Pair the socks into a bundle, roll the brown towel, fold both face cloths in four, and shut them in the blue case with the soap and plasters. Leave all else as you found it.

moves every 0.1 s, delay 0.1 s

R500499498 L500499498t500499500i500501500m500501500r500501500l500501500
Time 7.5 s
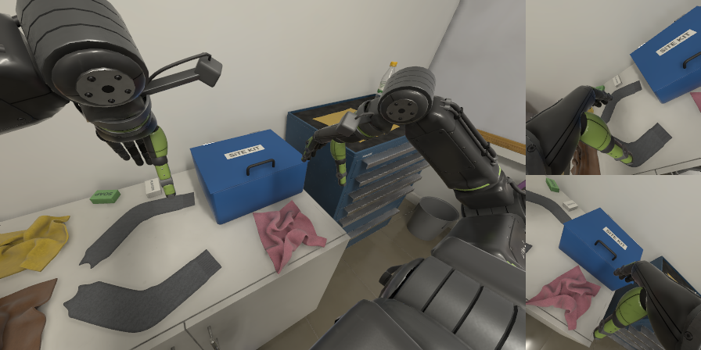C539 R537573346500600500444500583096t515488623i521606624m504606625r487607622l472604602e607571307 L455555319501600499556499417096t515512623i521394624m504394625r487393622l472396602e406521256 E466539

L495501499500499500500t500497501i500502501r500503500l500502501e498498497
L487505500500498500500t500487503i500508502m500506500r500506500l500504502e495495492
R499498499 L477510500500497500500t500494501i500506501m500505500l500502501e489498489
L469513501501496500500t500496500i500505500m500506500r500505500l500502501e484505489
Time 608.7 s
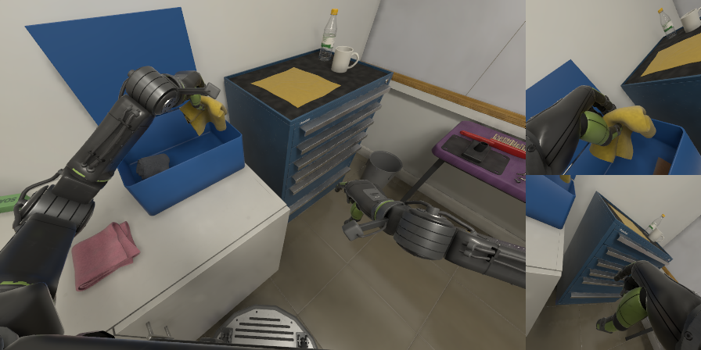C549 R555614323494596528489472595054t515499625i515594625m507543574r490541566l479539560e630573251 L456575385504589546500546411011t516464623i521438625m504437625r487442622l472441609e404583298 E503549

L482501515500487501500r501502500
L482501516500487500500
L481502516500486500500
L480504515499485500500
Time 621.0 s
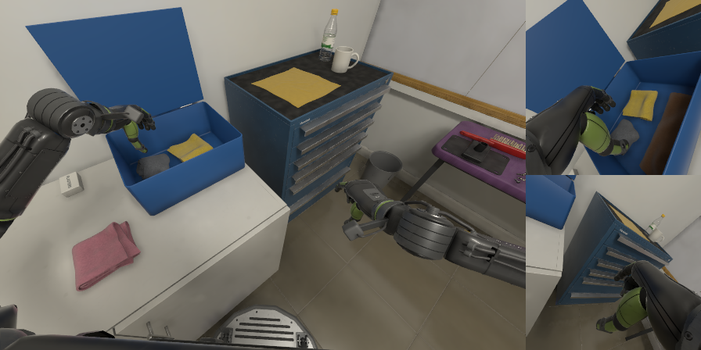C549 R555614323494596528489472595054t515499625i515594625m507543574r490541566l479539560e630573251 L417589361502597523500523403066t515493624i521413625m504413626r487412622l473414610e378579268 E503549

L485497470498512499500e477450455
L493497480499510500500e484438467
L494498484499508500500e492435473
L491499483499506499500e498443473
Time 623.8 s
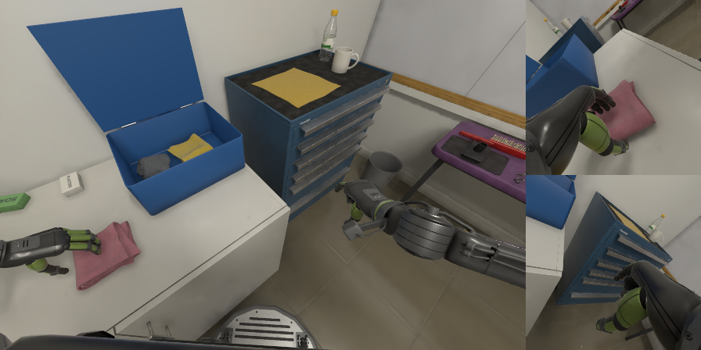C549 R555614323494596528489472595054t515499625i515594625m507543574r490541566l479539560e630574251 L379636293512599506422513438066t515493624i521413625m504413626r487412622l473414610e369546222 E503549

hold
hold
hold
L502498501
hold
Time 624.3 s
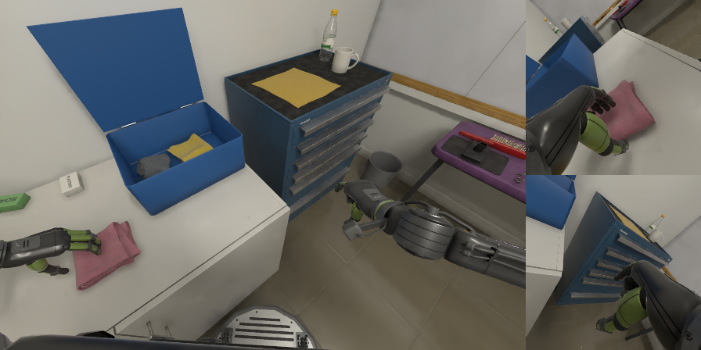C549 R555614323494596528489472595054t515499625i515594625m507543574r490541566l479539560e630574251 L380636293511599506422512438066t515493624i521413625m504413626r487412622l473414610e369546222 E503549

hold
L501501501
L501503501
L501506502
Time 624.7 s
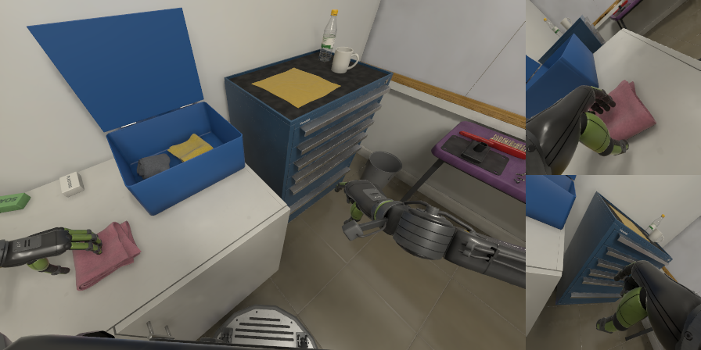C549 R555614323494596528489472595054t515499625i515594625m507543574r490541566l479539560e630574251 L380636294511599506422512438066t515493624i521413625m504413626r487412622l473414610e369546223 E503549

L501507502
L501507502
L501506501
L501505501
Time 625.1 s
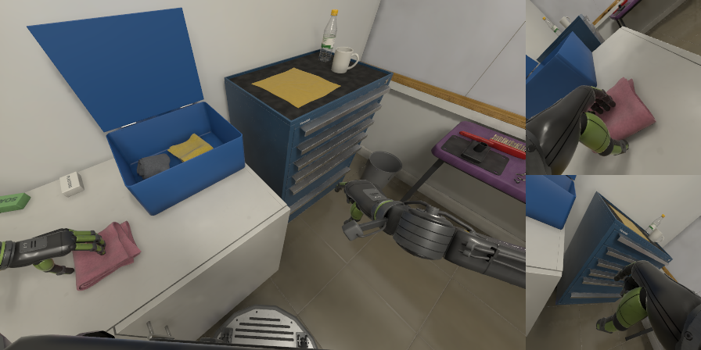C549 R555614323494596528489472595054t515499625i515594625m507543574r490541566l479539560e630574251 L380639294511599506422512438066t515493624i521413625m504413626r487412622l473414610e368547225 E503549

L501503501
L501501501
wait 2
L501500500
Lm500499499
hold
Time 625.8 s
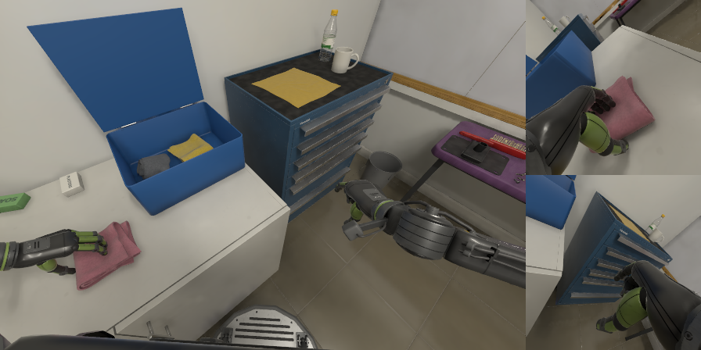C549 R555614323494596528489472595054t515499625i515594625m507543574r490541566l479539560e630574251 L380641295511599506422513438065t515493624i521413625m504413625r487412622l473414610e368548226 E503549

L501501500
hold
Li501499501m500500501
Lt500497500i500502500r500507500l499503499
Lt500492500i500505500m500502500
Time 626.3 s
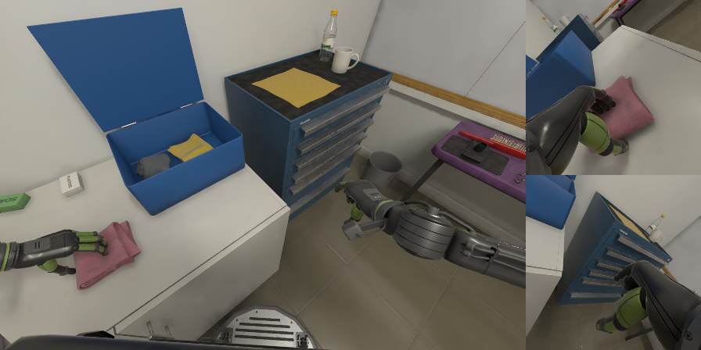C549 R555614323494596528489472595054t515499625i515594625m507543574r490541566l479539560e630574251 L380641295511599506422513438066t515493624i521413626m504413625r487412622l473414610e368548226 E503549

Lt500497500i500501500m500501500r500505500l500502499
L500501500t500501500i500501500m500502500r500498500l500496500
L500501500t500498500i500502500m500501500r500502500l500501500
Lt500491499i500506500m500502500
Lt501484499i500509500m500504500
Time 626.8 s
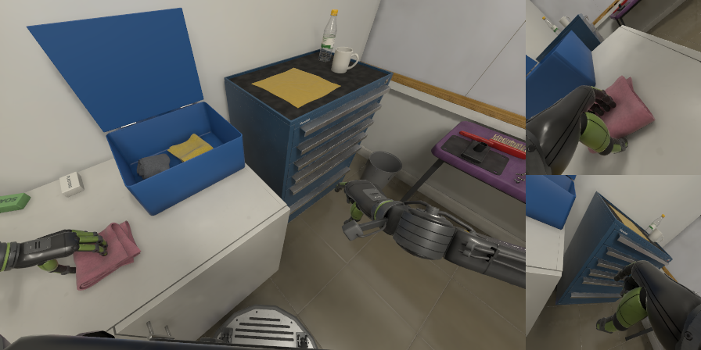C549 R555614323494596528489472595054t515499625i515594625m507543574r490541566l479539560e630574251 L380641295512599506422513438060t515490624i521415625m504414625r487417622l472415610e368548226 E503549

L500501500t501485498i500509499m500505500r500503500l500502500
Lt500492499m500505500r500505500l500504500
Lt500498500i500505500m500505500r500507500l500506500
Lt499502500r500505500l500504500
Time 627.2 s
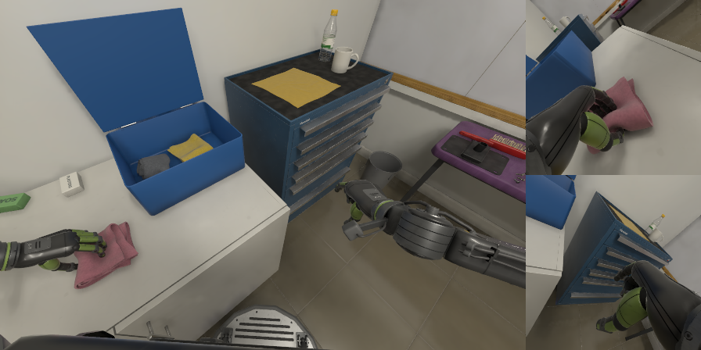C549 R555614323494596528489472595054t515499625i515594625m507543574r490541566l479539560e630574251 L380641295512599506422513438038t516474623i521422625m504419625r487421622l472420609e368548226 E503549

L500502499t499506501i500501500m500501500r500501500l500499500
Lt499510501i500497500m500499500r500496500l500495500
L500501499t500510501m500498501r500495500l500494500
Lt500508501i500497501
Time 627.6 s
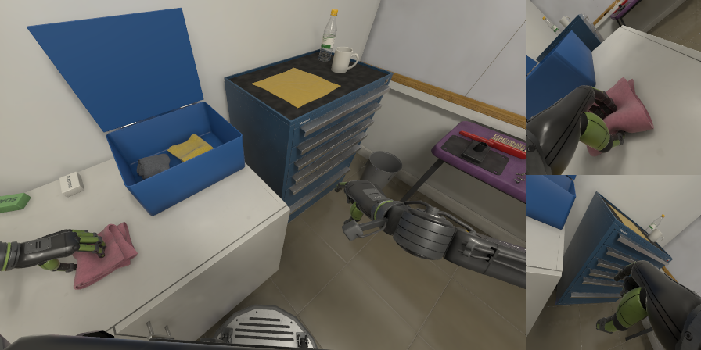C549 R555614323494596528489472595054t515499625i515594625m507543574r490541566l479539560e630574251 L380641295512599506422513438043t515480624i521423625m504421625r487423622l472421609e368548226 E503549

Lt500504500i500497500r501497499
Lr501497499
hold
Lt500495500i500502500m500501500r500506500l500506500
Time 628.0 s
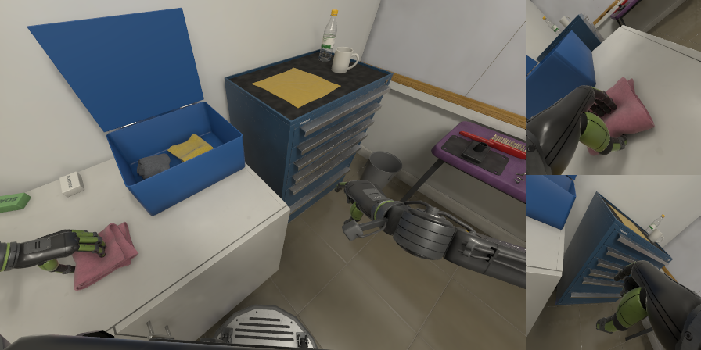C549 R555614323494596528489472595054t515499625i515594625m507543574r490541566l479539560e630574252 L380641295512599506422513438052t515487624i521420625m504420625r488419621l472417609e368548226 E503549

Lt501489499i500505500m500503500
Lt501483498i500508500m500504500
Lt501485497i500509499m500505499r500504500l500503500
Lt500489498i500509499m500506499r500505500l500504500
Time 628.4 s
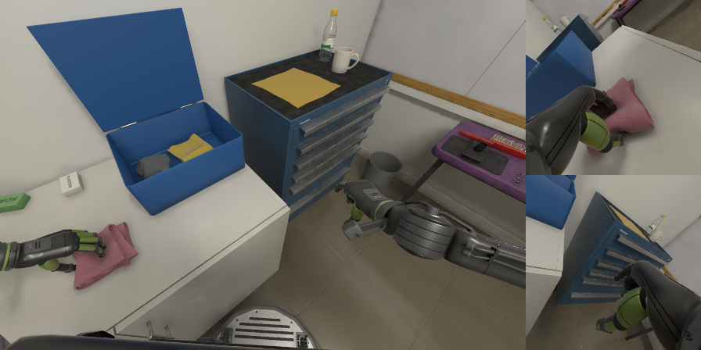C549 R555614323494596528489472595054t515499625i515594625m507543574r490541566l479539560e630574251 L380641295512599506422513438039t516477623i521423625m504422625r488423621l472423609e368548226 E503549

Lt500496500r500506500l500505500
Lt500499501m500504500r500505500l500504500
Lt500501501i500503500r500505500l500504500
Lt500498500i500505500m500504501
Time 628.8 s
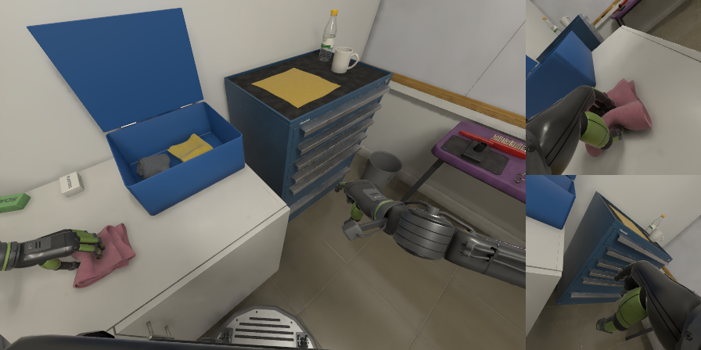C549 R555614323494596528489472595054t515499625i515594625m507543574r490541566l479539560e630574251 L380641295512599506422513438026t516469623i521429625m504427624r488429621l472428609e368548226 E503549

Lr500504500l500503500
L499502499t500492498i500507499m500505500
Lt501491498i500507499m500505499r500504500l500503500
Lt501490497i500508498m500505499
